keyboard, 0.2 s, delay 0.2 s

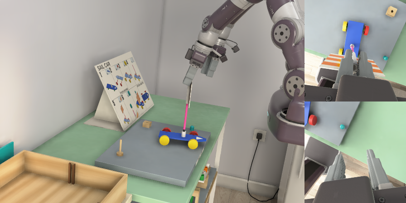R 270 377 1689, -22 97 -9, -34 1 94, 40. L 165 367 1469, -30 95 4, 12 0 99, 12. Base. Camera 642, 3 30 95, 100 -9 0

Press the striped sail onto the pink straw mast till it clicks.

L> f17 x12
